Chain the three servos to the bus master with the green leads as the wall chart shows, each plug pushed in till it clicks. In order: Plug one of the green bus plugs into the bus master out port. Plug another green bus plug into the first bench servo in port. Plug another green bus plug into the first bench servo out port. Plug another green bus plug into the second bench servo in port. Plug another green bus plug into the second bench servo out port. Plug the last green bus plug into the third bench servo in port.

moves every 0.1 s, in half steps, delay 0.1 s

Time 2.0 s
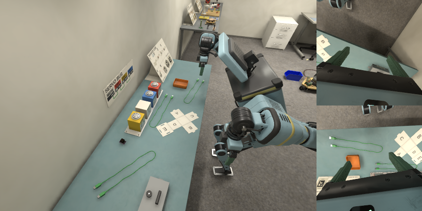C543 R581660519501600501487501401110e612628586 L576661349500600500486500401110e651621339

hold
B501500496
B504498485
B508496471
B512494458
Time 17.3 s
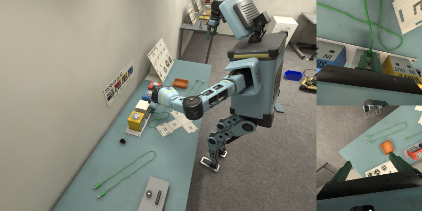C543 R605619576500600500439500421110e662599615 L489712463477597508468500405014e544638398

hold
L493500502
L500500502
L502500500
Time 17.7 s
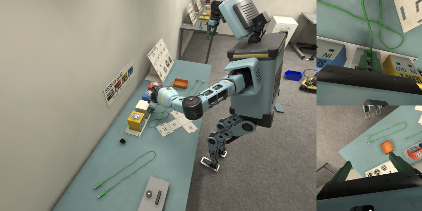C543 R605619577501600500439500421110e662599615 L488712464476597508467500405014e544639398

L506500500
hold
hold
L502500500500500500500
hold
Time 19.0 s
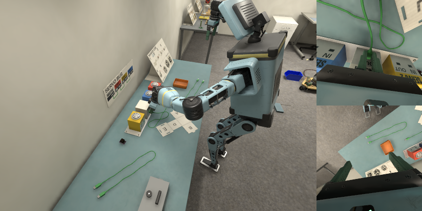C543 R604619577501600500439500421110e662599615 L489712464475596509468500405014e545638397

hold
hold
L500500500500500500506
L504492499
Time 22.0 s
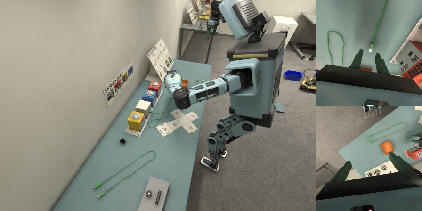C543 R604619577501600500439500421110e662599615 L532710516511597524408501538036e535648427

L493524504
L491538504500502500500
L495546503
L498548501
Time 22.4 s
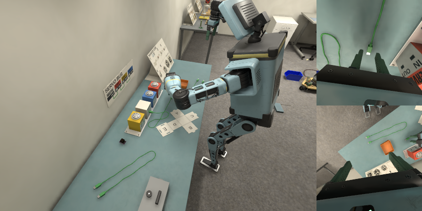C543 R604619577501600500439500421110e662599615 L531716517510597524408500540036e536650428

L500534500
L500518500500500500464
hold
L500502500
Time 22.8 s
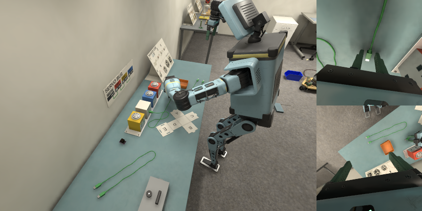C543 R604619577501600500439500421110e662599615 L531723517511597524408500540025e537653429

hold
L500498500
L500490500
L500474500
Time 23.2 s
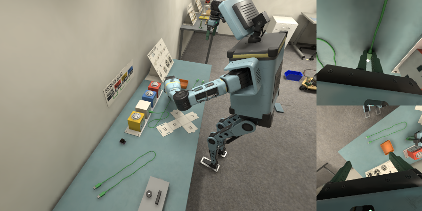C543 R604619577501600500439500421110e662599615 L531723517511597524408500540014e537653429

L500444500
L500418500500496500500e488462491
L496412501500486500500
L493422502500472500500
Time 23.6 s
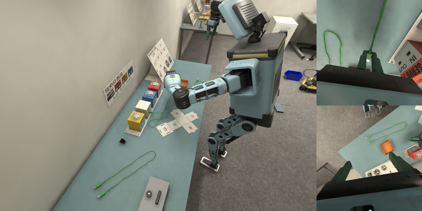C543 R604619577501600500439500421110e662599615 L530709517509597524407499537015e535648427

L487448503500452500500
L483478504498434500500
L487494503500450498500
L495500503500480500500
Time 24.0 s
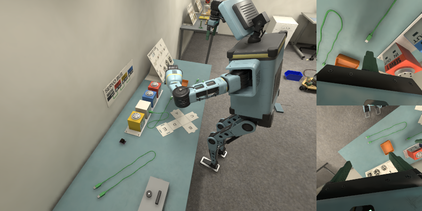C543 R604619577501600500439500421110e662599615 L528699517500597526400500500000e534644426

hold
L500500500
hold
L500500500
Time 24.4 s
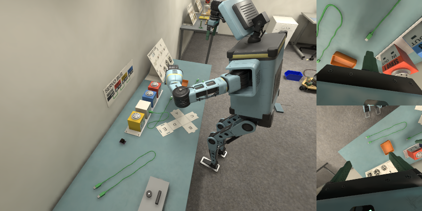C543 R604619577501600500439500421110e662599615 L527699517499597526400500496000e534644426

L500500500500500500536
L502500499500504500500
L503500497500510500500
L506504491500526500500
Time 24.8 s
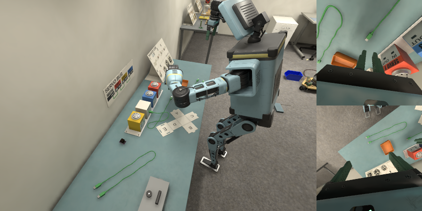C543 R604619577501600500439500421110e662599615 L528699517499597526400500498026e534644426

L510508486500546500500
L508526484500550500500
L508550484500544498500
L507552489500528498500
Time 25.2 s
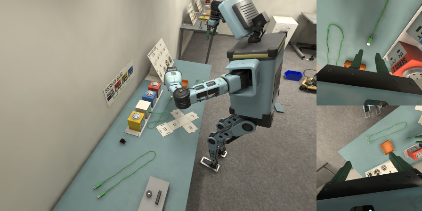C543 R604619577501600500439500421110e662599615 L529704514507597525404500529036e535645424

L503536497500512500500
L500520500
hold
hold
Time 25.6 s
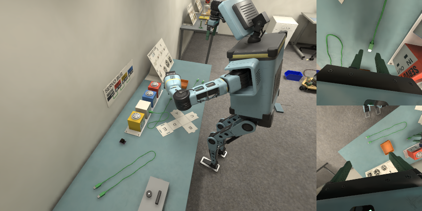C543 R604619577501600500439500421110e662599615 L530711513510597524408500538036e536648424

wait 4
L498502500
L496506501500502500500
L495522503
L495536503500502500500
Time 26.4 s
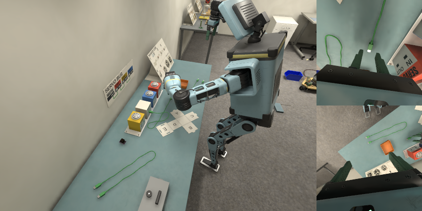C543 R604619577501600500439500421110e662599615 L529713514510597524408500539036e536649425

L498546501
L498546501
L500534500
L500518500500500500464
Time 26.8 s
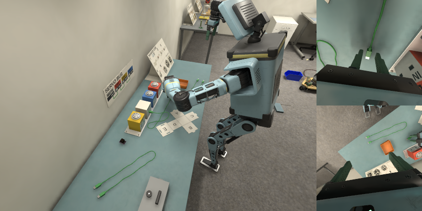C543 R604619577501600500439500421110e662599615 L529721514510597524408500539036e537652426

hold
L500502500
hold
L500500500
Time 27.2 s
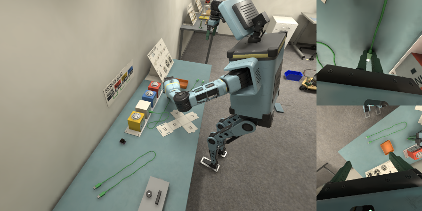C543 R604619577501600500439500421110e662599615 L528723514510597524408500539014e537653427

L500492500e496490499
L500476500
L500444502
L500416500500498500500
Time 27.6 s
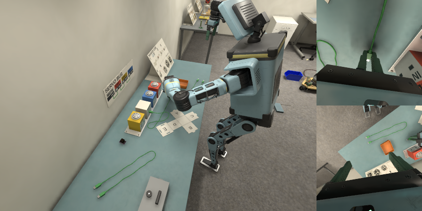C543 R604619577501600500439500421110e662599615 L529719514510597524408500539014e536652426

L496410501500486500500
L495422505500472500500
L490450508500452500500
L485476509500434500500e498488500
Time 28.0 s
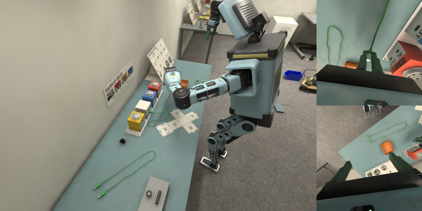C543 R604619577501600500439500421110e662599615 L528701514506597525403499524014e535645424

L483492508500424500500
L482498508500422500500
L484504506500422500500
L484500506500420500500
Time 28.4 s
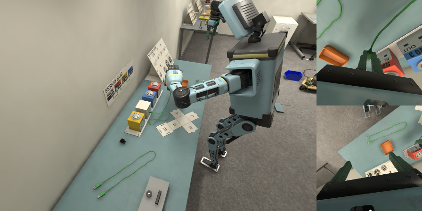C543 R604619577501600500439500421110e662599615 L524699516492597524405500468014e535644425

L484500506500420500500
L484502504500422500500e497506530
L484508504500426500500e496506532
L483518504500434502500
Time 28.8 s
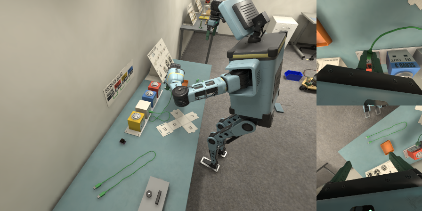C543 R604619577501600500439501421110e662599615 L520700517480597516440500420014e534647431

L480540505500452502500
L480558507500472500500
L484550504500488500500
L491532502
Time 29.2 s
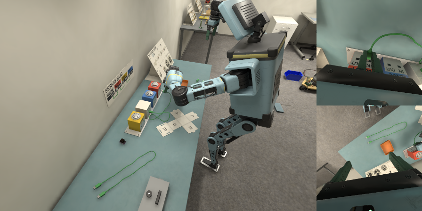C543 R604619577501600500439500421110e662599615 L516709519476597508468500405014e535651437

L496514501
L500504500
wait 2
L500500500500498500500
hold
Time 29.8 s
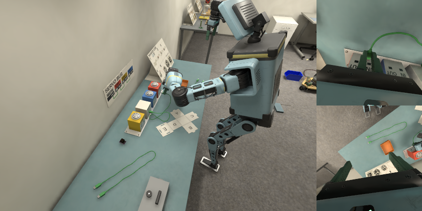C543 R604619577501600500439500421110e662599615 L515712519475597508468500405014e536653438

hold
L493500496
L487500495502502499500
L484500492
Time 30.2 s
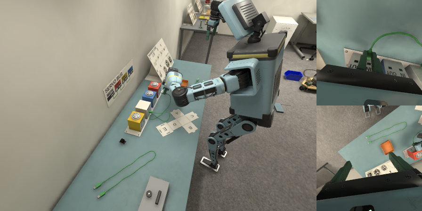C543 R604619577501600500439500421110e662599615 L515712518475597508469500405014e536653437

L484500492
L486498499
L487498503
L486500505
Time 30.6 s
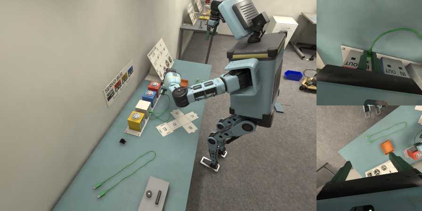C543 R604619577501600500439500421110e662599615 L511712517476597509468501405014e535653436

L486500505
L486500505
L484500504
L484500504
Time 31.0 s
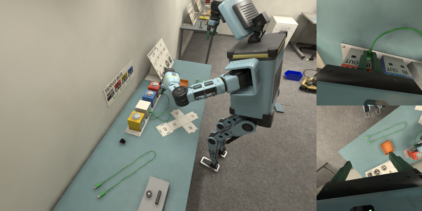C543 R605619577501600500439500421110e662599615 L509712518476597509468501405014e535653437

L482500506
L480500505
L480500505
L486500505
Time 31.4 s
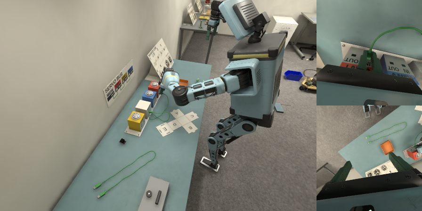C543 R605619576500600500439500421110e662599615 L507712519477597509468501405014e535652439

hold
L491500502
L496500501
L500500498
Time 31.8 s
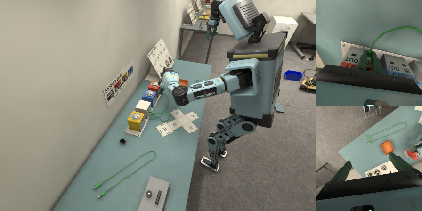C543 R605619576500600500439500421110e662599615 L507712519477597508468501405014e535653439

L504500499
L504500499
hold
hold
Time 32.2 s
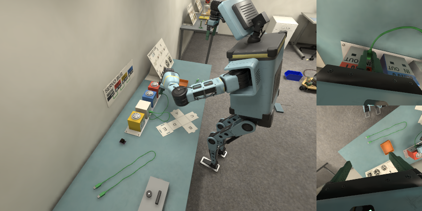C543 R604619577501600500439500421110e661599615 L507712519476597509468501405014e535653438

L500500500500500500500
hold
hold
hold
L502500499500500500516
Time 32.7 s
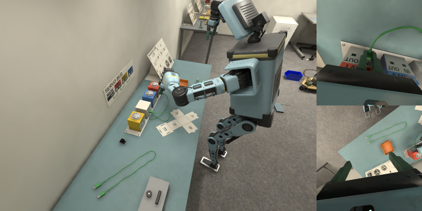C543 R604619577501600500439500421110e662599615 L507712519475596509468501405014e535653438

hold
hold
hold
L500496500500500500506
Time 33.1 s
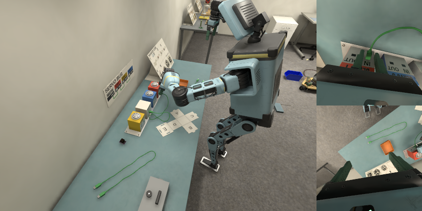C543 R604619577501600500439500421110e662599615 L508712518475596509468501405030e535653438

L505486497498500500500
L513474497
L520460501498502500500
L531460510500510500500
